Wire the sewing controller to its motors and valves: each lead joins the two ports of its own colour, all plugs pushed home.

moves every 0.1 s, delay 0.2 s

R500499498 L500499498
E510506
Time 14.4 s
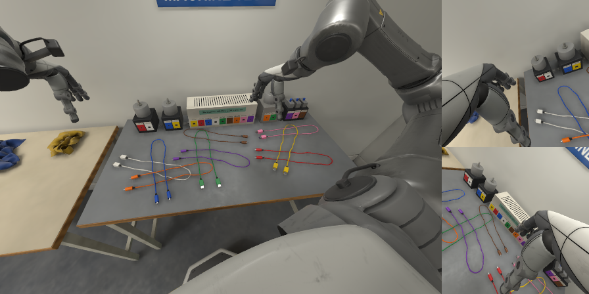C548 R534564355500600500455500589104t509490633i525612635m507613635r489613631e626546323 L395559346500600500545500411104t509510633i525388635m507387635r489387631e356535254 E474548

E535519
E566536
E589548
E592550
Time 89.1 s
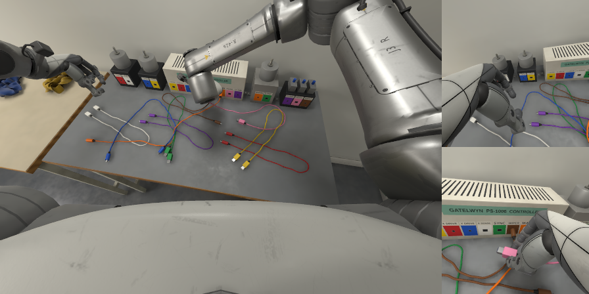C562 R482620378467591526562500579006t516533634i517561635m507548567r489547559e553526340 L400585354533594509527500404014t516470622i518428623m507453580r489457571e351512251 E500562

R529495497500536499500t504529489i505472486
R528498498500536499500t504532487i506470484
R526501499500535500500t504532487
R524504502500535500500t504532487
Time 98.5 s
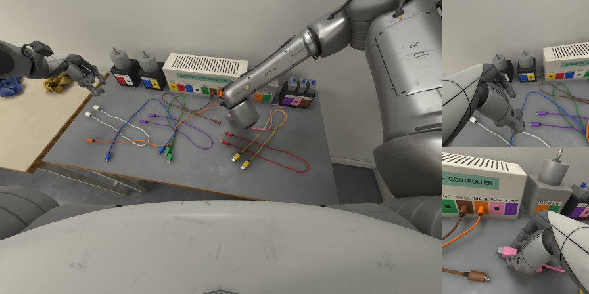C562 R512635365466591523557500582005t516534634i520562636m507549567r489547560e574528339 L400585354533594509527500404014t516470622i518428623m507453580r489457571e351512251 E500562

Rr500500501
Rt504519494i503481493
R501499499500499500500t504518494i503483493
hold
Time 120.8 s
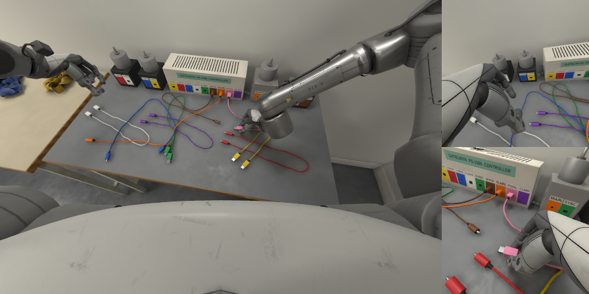C562 R522638351458591503511501599005t516534633i518563634m507548569r489545561e602532331 L400585354533594509527500404014t516470622i518428623m507453580r489457571e351512252 E500562

R501469498t501510498i500492498m500501499e501473495
R501466498t501508498i500494498e500468494
R501469499t501509498i501492498
R500481499t501508498i501492497
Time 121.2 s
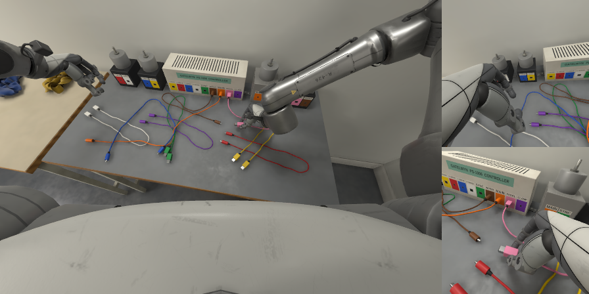C562 R522629351458591504511500599005t516535634i517564635m507549568r489547560e603526329 L400585354533594509527500404014t516470622i518428623m507453580r489457571e350512251 E500562

Rt501508498
R501499499t501508498
hold
R502499499500502500500
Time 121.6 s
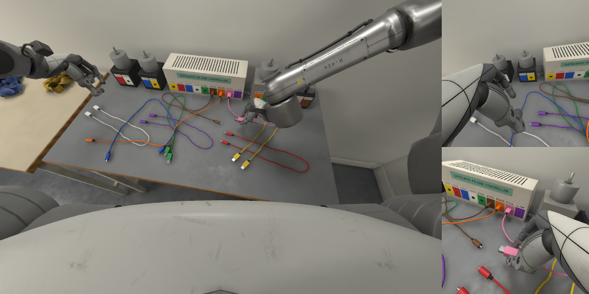C562 R522622351458591504511500599006t516535634i517564634m507549567r489547560e603518327 L400585354533594509527500404014t516470622i518428623m507453580r489457571e351512251 E500562

R507495499500514500500
R513492500500527500500
R517492499501534500500t501510497e486510510
R517493499501536500500t501512497i502490497m500499500e482512512
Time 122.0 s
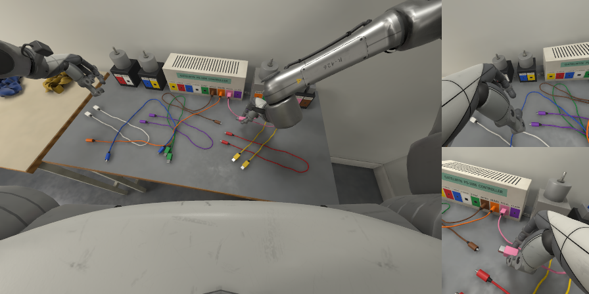C562 R523621351459591509523500597006t516535634i517564634m507549567r489547560e603519327 L400585354533594509527500404014t516470622i518428623m507453580r489457571e351512251 E500562

R516494499500536500500t501514496i502487496e479513512
R517495500500536500500t501516495i502485495e480514511
R518495500500537499500t502517494i503482493e482513511
R519496500500536499500t502520493i504480492e484514509
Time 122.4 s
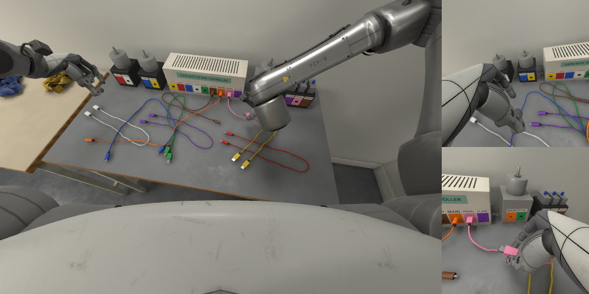C562 R531618353468590529568500574005t516535634i517565635m507548567r489547560e598523331 L400585354533594509527500404014t516470622i518428623m507453580r489457571e351512251 E500562

R520497500500536499500t502520493
R521497501500536500500t502521493i503479492e489507505
R523497501500536500500t502520493e485492504
R527496502500535500500t502521493e491488501
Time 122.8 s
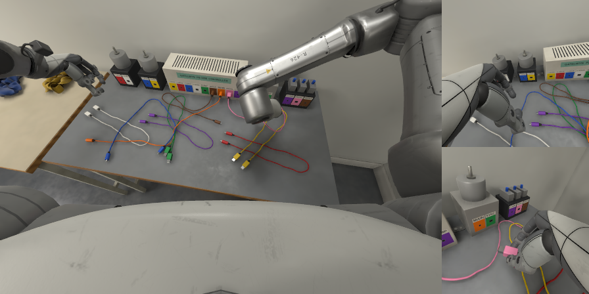C562 R539617353487591540595500531004t516536634i519564635m507548567r489547560e592528335 L400585354533594509527500404014t516470622i518428623m507453580r489457571e351512251 E500562

R537496504500529499500t502521493e510492495
R549496506500521499500t502521493
R559498508500512500500t502518494i503483493
R563500509t501511497i502489496
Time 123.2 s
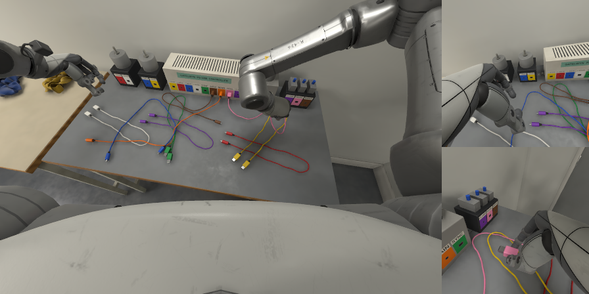C562 R553615355506591542599500486004t516536634i517564635m507548567r489547560e591525334 L400585354533594509527500404014t516470622i518428623m507453580r489457571e351512251 E500562

R564502511t500508498i501492497
R560505514t501511497i502489496
R549511519t501514496i502487496
R536518523t502516495i503485495
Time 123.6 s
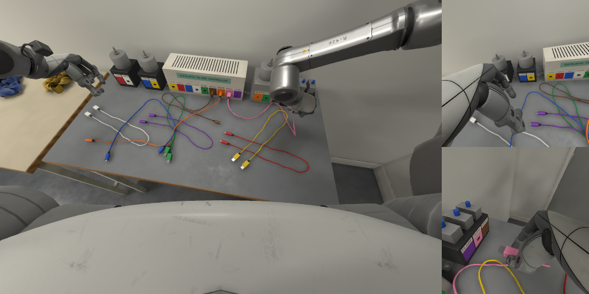C562 R578616360508591541598500479005t516535634i517564635m507548567r489547560e610522324 L400585354533594509527500404014t516470622i518428623m507453580r489457571e350512251 E500562

R517522524t502518494i503483494
R502523521t502520493i503480492
R495520515t502521492i503479491
R495515509t502521493
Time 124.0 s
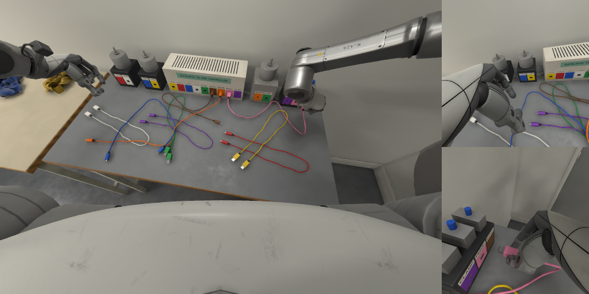C562 R591624370509591541598500479005t516535634i518564635m507548567r489547560e617526320 L400585354533594509527500404014t516470622i518428623m507453580r489457571e350512251 E500562

R497508504t501517494i503483493
Rt501510497i502489496
Rt500508498i501492498
Rt500509498
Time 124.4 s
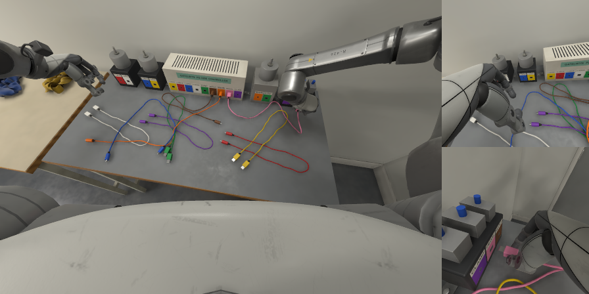C562 R589629373509591541598500479005t516535634i517564635m507548567r489547560e614531323 L400585354533594509527500404014t516470622i518428623m507453580r489457571e350512251 E500562

Rt500509497
Rt500509498 L501499499
R500499501503499500500t500509498
R499498504506497499500t500509498
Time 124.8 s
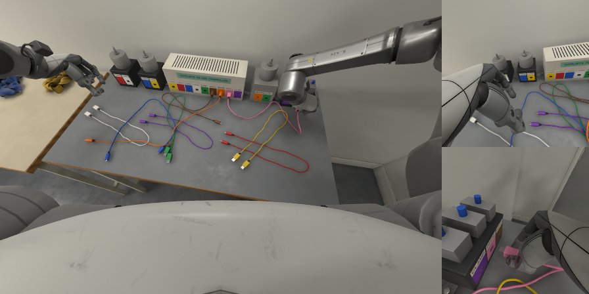C562 R589629374509591541598500479005t516535634i517565635m507548567r489547560e613531323 L400585354533594509527500404014t516470622i518428623m507453580r489457571e350512251 E500562

R499498506506497499500t500509498
R500499505504499499500t500509497i502490496
R501499503t500509497
R501499502t500509497
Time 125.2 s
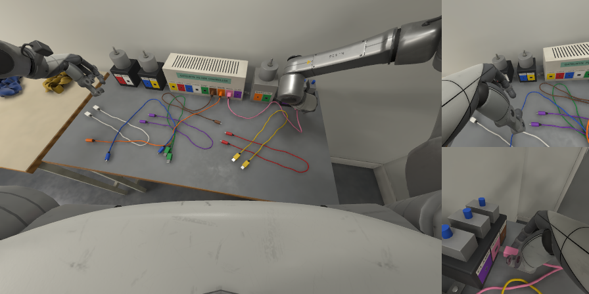C562 R588629376508588547598500482005t516535634i517565635m507548567r489547560e613531324 L400585354533594509527500404014t516470622i518428623m507453580r489457571e350512251 E500562

R501499502t500509497i501491497
R501499501t500510497
R501500500t500510498
R502502500t500510498
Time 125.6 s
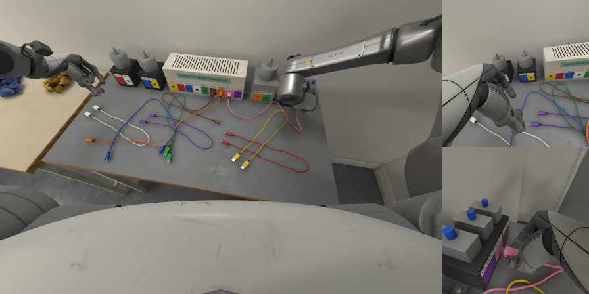C562 R589629377509587548598500482006t516534634i517564634m507548567r489547560e613531324 L400585354533594509527500404014t516470622i518428623m507453580r489457571e350512251 E500562

R503503500t500510498
R503502500t500510497
R501500500t500510497
R500498501t500510497
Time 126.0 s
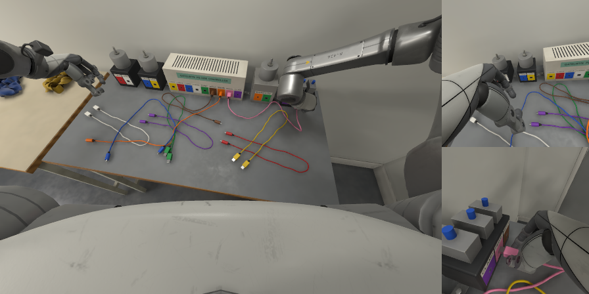C562 R589630378509587548598500482006t516534634i517564634m507548567r489547560e613532324 L400585354533594509527500404014t516470622i518428623m507453580r489457571e350512251 E500562

Rt500510497
Rt500511497
Rt500513496i502488496
Rt501515495i503486495
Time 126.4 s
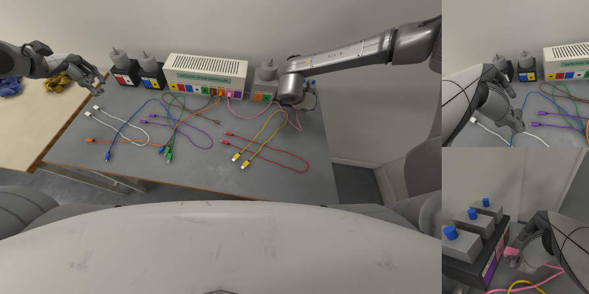C562 R589629378509587548598500482005t516535634i517564635m507548567r489547560e613532324 L400585354533594509527500404014t516470622i518428623m507453580r489457571e350512251 E500562

Rt501517494i503484494
R501499500t502529488i505473487m500500501r500499501
Rt505542478i508460476
R501499502t505543477i508459474
R502499504t505543477i509459474r500500499
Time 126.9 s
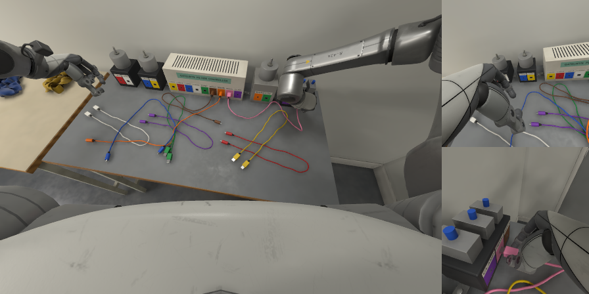C562 R589629378509587548598500482004t516536634i518564635m507548567r489547560e612532324 L400585354533594509527500404014t516470622i518428623m507453580r489457571e350512251 E500562

R502499506t505542477
R502499508t505542477i509458474
R503499509t505542477
R504499511t505542478
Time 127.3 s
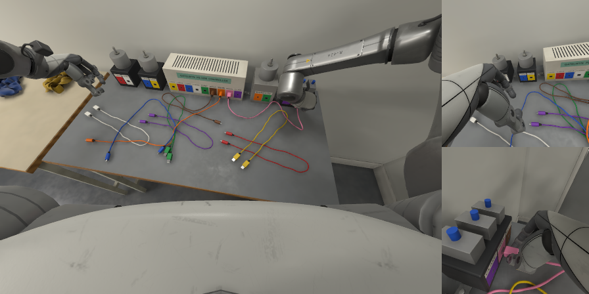C562 R589629379509588548598500482003t516537633i517564634m507548568r489546560e612532324 L400585354533594509527500404014t516470622i518428623m507453580r489457571e351512251 E500562

R504500511t506543476i509459475
R504501511t506543476
R505503510t506543476
R504503507t506543476
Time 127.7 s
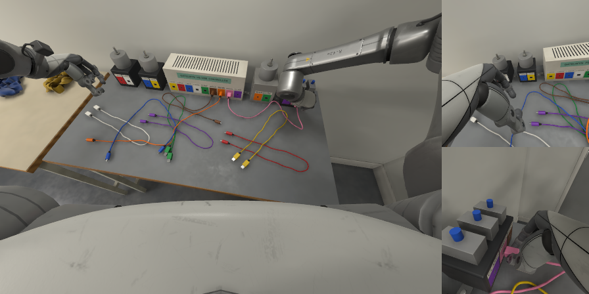C562 R589629381509588547598500482003t516537633i517564634m507548568r489546560e612532326 L400585354533594509527500404014t516470622i518428623m507453580r489457571e351512253 E500562

R504501504t506543476
R503500502t506543476
R502498500t506543476
R502497499t506543476
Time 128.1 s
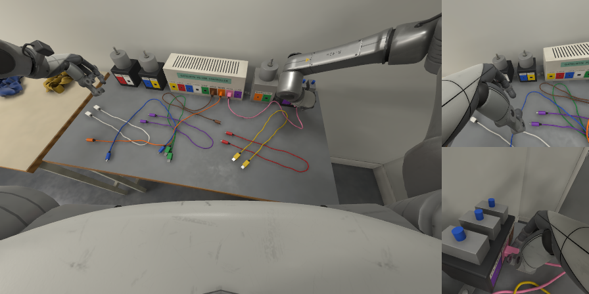C562 R590630382509588547598500482003t516537633i517564634m507548568r489546560e612533326 L400585354533594509527500404014t516470622i518428623m507453580r489457571e351512253 E500562

Rt506543476
Rt506543476
Rt506543476
Rt506543476
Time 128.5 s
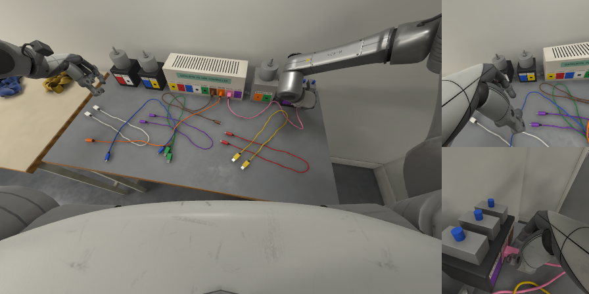C562 R589630380509587548598500482003t516537633i517564634m507548568r489546560e612532324 L400585354533594509527500404014t516470622i518428623m507453580r489457571e350512251 E500562

Rt506543476
Rt502524491i504477491
Rt500501500i500499500
Rt500499500i500501500
hold
R501499499t500501499i500501499
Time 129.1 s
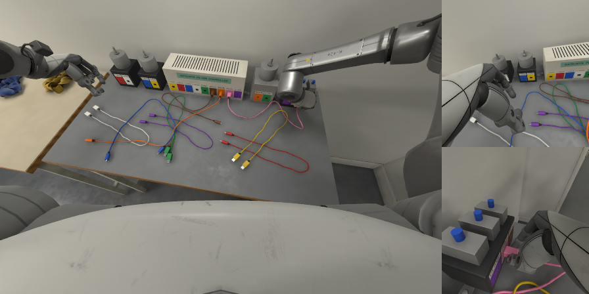C562 R589629380509587548598500482004t516536634i517565635m507548568r489546560e612532324 L400585354533594509527500404014t516470622i518428623m507453580r489457571e350512251 E500562

Rt500501499
Rt500498499i500504500
hold
Rt500498499i500502500
Rt500498500m500499503r500499503
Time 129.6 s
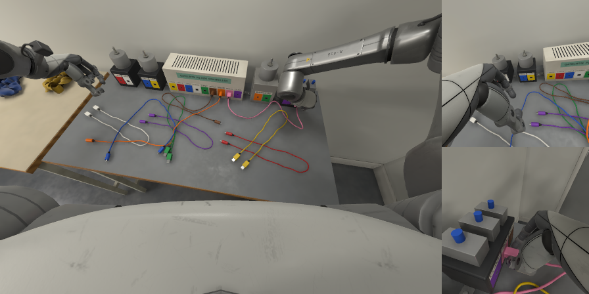C562 R589629380509587548598500482008t516533633i517567634m507548568r489546560e612532324 L400585354533594509527500404014t516470622i518428623m507453580r489457571e350512251 E500562

Rt500498501i500500501m500499506r500499506
Ri500501501m499500506r500499507
R500498498m499500505r500499506
R500496496i499501500r500499505
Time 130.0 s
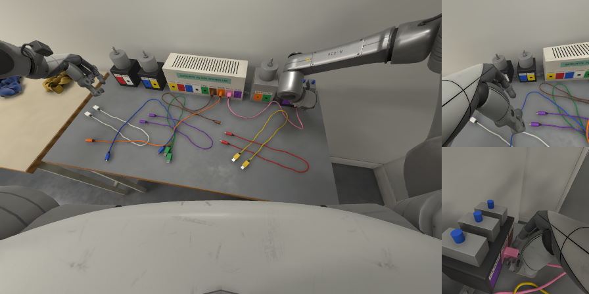C562 R589629380509587548598500482012t515530633i517569635m507547571r489545563e612532324 L400585354533594509527500404014t516470622i518428623m507453580r489457571e350512251 E500562

R499493492m500500502r500499504
R498490487m500500502
R497486482m500500502
R497482478m500500502
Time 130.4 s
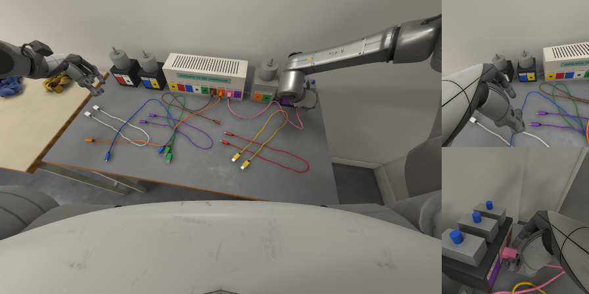C562 R589628379509587548598500482013t515530634i516571635m507547576r489544570e613531324 L400585354533594509527500404014t516470622i518428623m507453580r489457571e350512251 E500562

R497482478m500500502
R497485481m500500502
R499490487m500500502
R500495494m500500502
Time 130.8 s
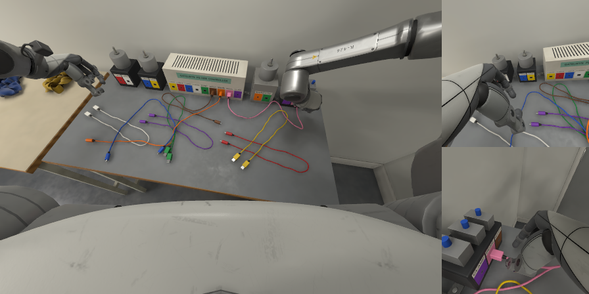C562 R587621371509587548598500482013t515530634i516571635m507547578r489544571e616526321 L400585354533594509527500404014t516470622i518428623m507453580r489457571e350512251 E500562

hold
hold
hold
Rt500499501i500502501
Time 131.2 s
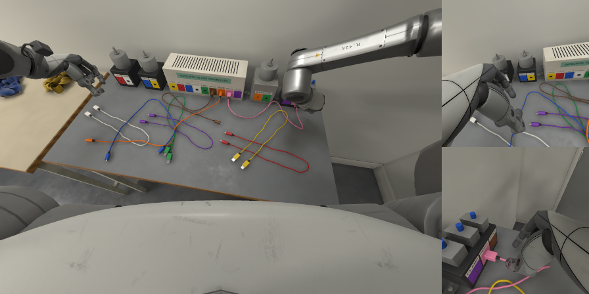C562 R587619368509587548598500482013t515530634i516571635m507547580r489544571e617524320 L400585354533594509527500404014t516470622i518428623m507453580r489457571e350512251 E500562

Rt498491502i499512502
Rt496477502i499526502
Rt495467499i500533499
Rt495469497i501528496
hold
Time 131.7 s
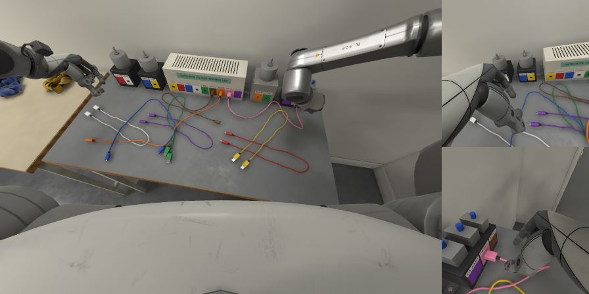C562 R587619368509587548598500482028t513521636i515584638m507547580r489544571e617524320 L400585354533594509527500404014t516470622i518428623m507453580r489457571e350512251 E500562

hold
hold
Ri500501500
Rt500503501i500497501
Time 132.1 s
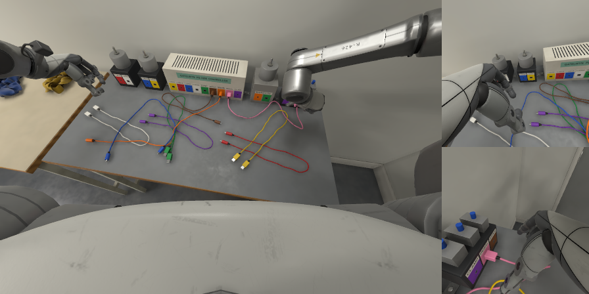C562 R587619368509587548598500482073t509490633i516611634m507547580r489544571e617524320 L400585354533594509527500404014t516470622i518428623m507453580r489457571e350512251 E500562

R492496494t501506501i500490502
R479490487t502509501i500487502
R466487484499507500500t502511500i500487500
R457488486498517501500t502510500i500489497
R452492490497525501500t502509499i500490494e450505531
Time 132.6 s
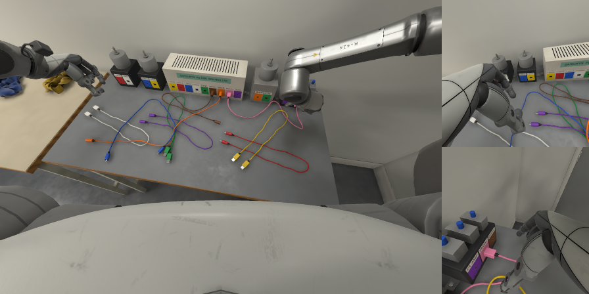C562 R583617366509587548598500482063t510496634i516603636m507547580r489544571e615524321 L400585354533594509527500404014t516470622i518428623m507453580r489457571e350512251 E500562

R452496494496529501500t502509495i500491491e442496530
R453497497496531502500t502510492i500491491e440492525
R454498498497532503500t502510490i500491494e449500519
R456499499498532503500t503510492i501490497e454505515
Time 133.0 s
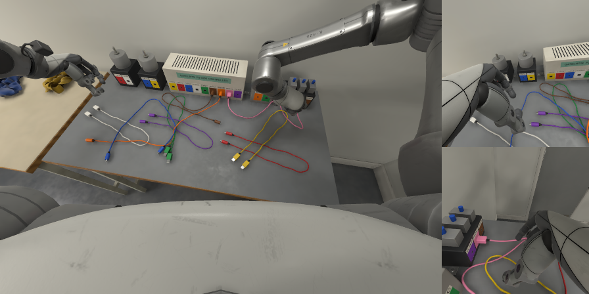C562 R565613361522589540588500453043t512508633i516588630m507547580r489544571e596524332 L400585354533594509527500404014t516470622i518428623m507453580r489457571e350512251 E500562

R458501500498532503500t502510495i501489499e461512512
R458503501498532504500i501495500e469517509
R459504502498532505500t501505500i501495500e475525508
R459504502499531505500t500504500i500498500
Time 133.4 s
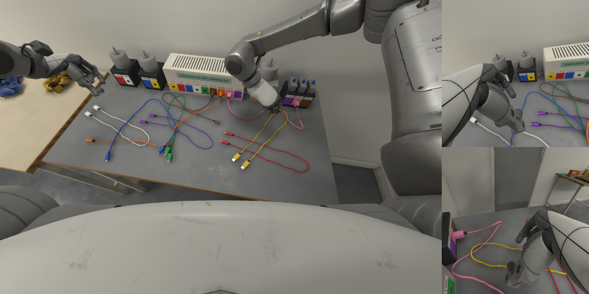C562 R547613360534591524558500419024t515521622i517576624m507547580r489544571e577525338 L400585354533594509527500404014t516470622i518428623m507453580r489457571e351512251 E500562

R460505502500531504500t501504501
R461507502500530504500t500499500i500498500
R462508502500529504500t500507498i501490496m500500498r500500498
R464509502501527504500t500502500i500499500m500501500r500499500
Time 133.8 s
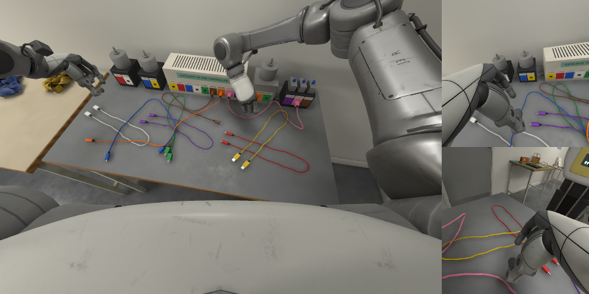C562 R530615359536593506517500401016t516527622i518572624m507547580r489544571e568535341 L400585354533594509527500404014t516470622i518428623m507453580r489457571e351512251 E500562

R467509501502524504500t500506499i500497499m500500499r500499500
R473510500501516503500t500500501i499505502m500500501r500500501
R478509499501508502500
R486507499
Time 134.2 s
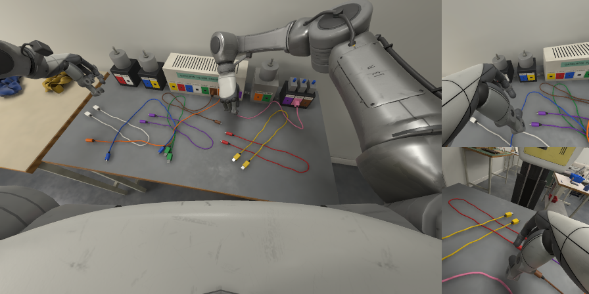C562 R514619360532594493479500402011t516531622i518568623m507547579r489543571e563544341 L400585354533594509527500404014t516470622i518428623m507453580r489457571e351512251 E500562

hold
hold
hold
hold
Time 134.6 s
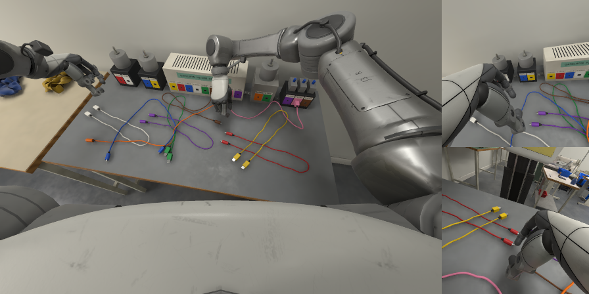C562 R508622360530595491472500404012t516531622i518571624m507547580r489543571e559547341 L400585354533594509527500404014t516470622i518428623m507453580r489457571e351512251 E500562

hold
B500504498
B502515492
B503528485
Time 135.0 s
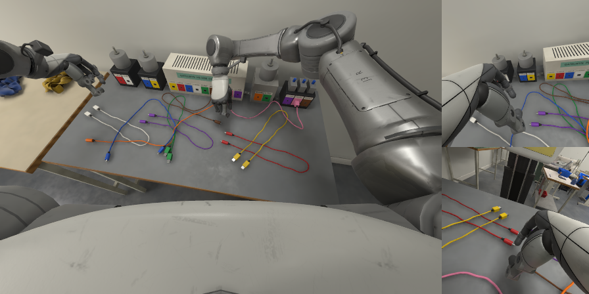C562 R508622360530595492472500404012t516531622i518571624m507547580r489543571e559547341 L400585354533594509527500404014t516470622i518428623m507453580r489457571e351512251 E500562

B505540478
B506549474
B507555471
B507557469
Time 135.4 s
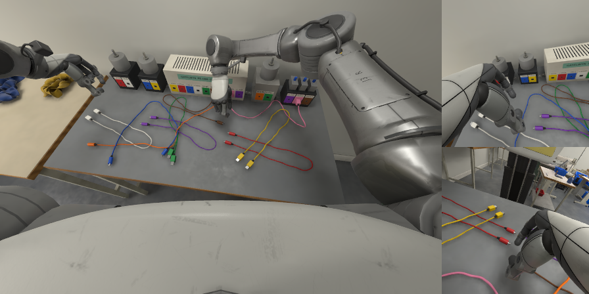C562 R507622360530595492472500404012t516531622i518571624m507547580r489543571e558547342 L399585354533594509527500404014t516470622i518428623m507453580r489457571e349512251 E500562

B506554470
B506549473
B505540478
B503528485
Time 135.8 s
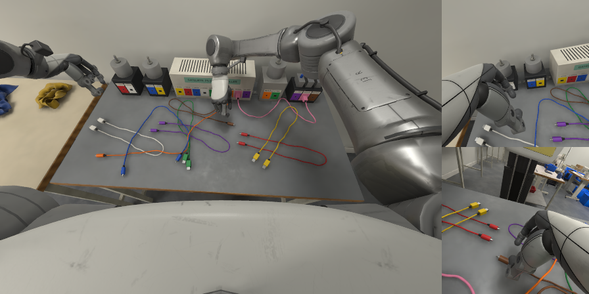C562 R508622360530595492472500404012t516531622i518571624m507547580r489543571e560547341 L400585354533594509527500404014t516470622i518428623m507453580r489457571e351512251 E500562

B501515492
R503499498
hold
hold
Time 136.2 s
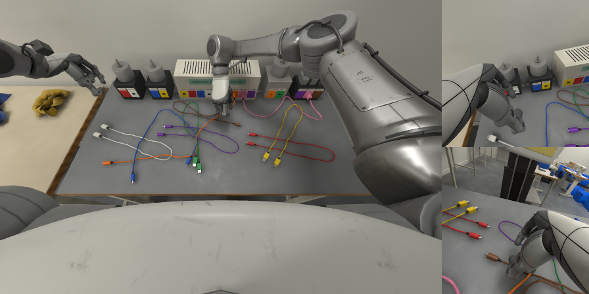C562 R509622360530595491472500404012t516531622i518571624m507547580r489543571e561547341 L401585354533594509527500404014t516470622i518428623m507453580r489457571e352512251 E500562

hold
hold
hold
hold
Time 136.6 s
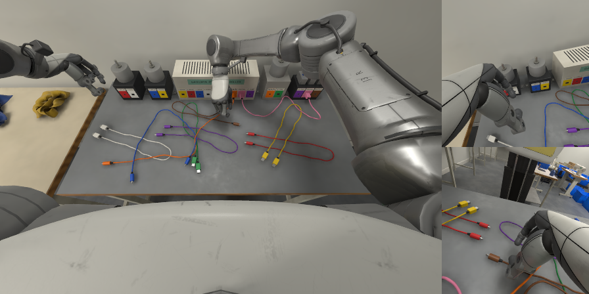C562 R507622360530595492472500404012t516531622i518571624m507547580r489543571e559547341 L400585354533594509527500404014t516470622i518428623m507453580r489457571e350512251 E500562

hold
hold
hold
R511510496499500497500
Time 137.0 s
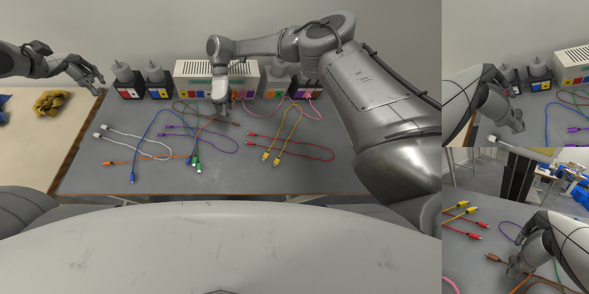C562 R508622360530595492472500404012t516531622i518571624m507547580r489543571e559547341 L400585354533594509527500404014t516470622i518428623m507453580r489457571e351512251 E500562

R520521492498499493500
R522529492498499493500
R518531494498499495500
R512529495499500497500
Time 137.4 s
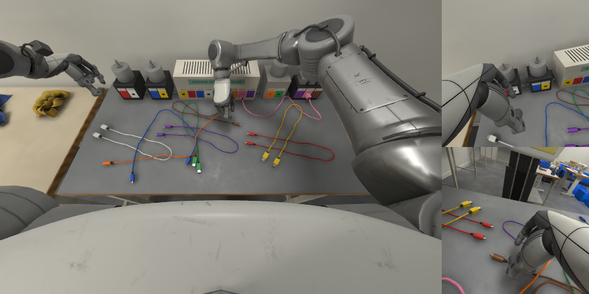C562 R512626359534593490473500404012t516531622i518571624m507547580r489543571e560549341 L400585354533594509527500404014t516470622i518428623m507453580r489457571e351512251 E500562

R508525496
R504518498
R503515498
R504514497
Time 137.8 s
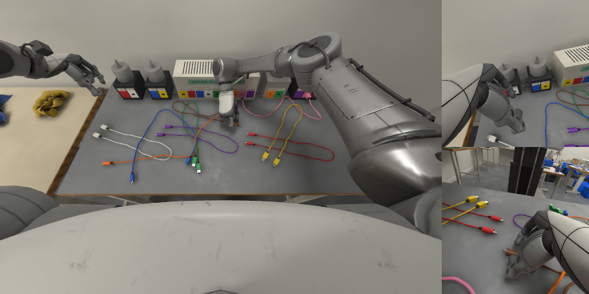C562 R517638357539591489473500404012t516531622i518571624m507547580r489543571e559557340 L400585354533594509527500404014t516470622i518428623m507453580r489457571e351512251 E500562

R502502502500500500500
hold
R503501502499500500500
hold
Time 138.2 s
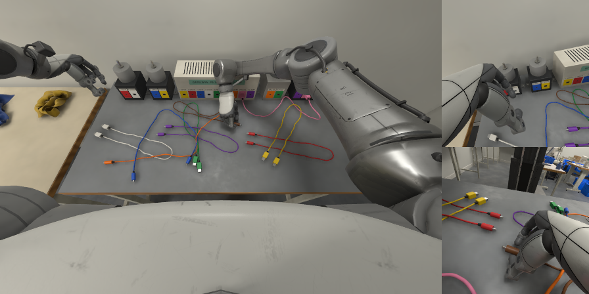C562 R517639360538592491473502404012t516531622i518571624m507547580r489543571e559558342 L400585355533594510527500404014t516470622i518428623m507453580r489457571e352512254 E500562

hold
R501501502
R501498501500500500500
R501494499
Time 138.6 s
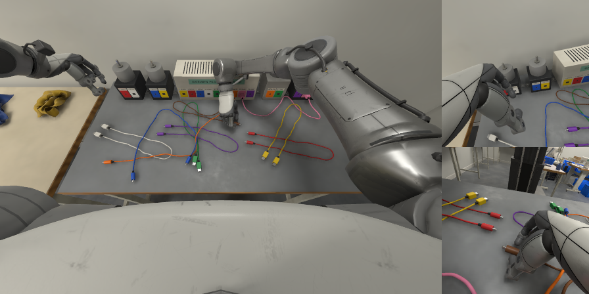C562 R517638360538592491473501404012t516531622i518571624m507547580r489543571e558558342 L400585355533594509527500404014t516470622i518428623m507453580r489457571e351511254 E500562

R501491498
R500491497
hold
hold
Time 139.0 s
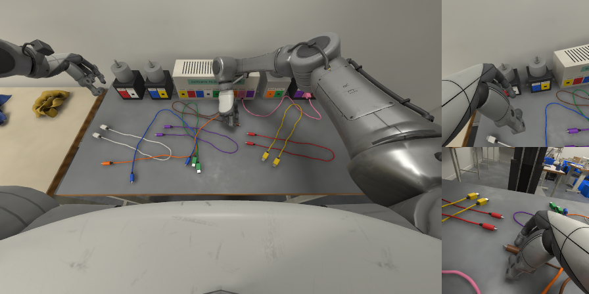C562 R516637358538592490473501404012t516531622i518571624m507547580r489543571e559556340 L400585354533594509527500404014t516470622i518428623m507453580r489457571e351511251 E500562

hold
R501500500
R501499499
hold
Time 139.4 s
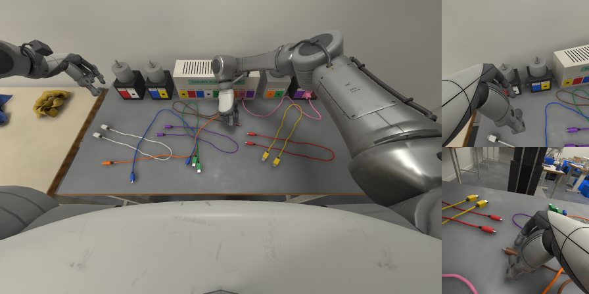C562 R516636358538592491473501404012t516531622i518571624m507547580r489543571e560555341 L400585354533594509527500404014t516470622i518428623m507453580r489457571e351512251 E500562

hold
hold
hold
R502503499501500503500
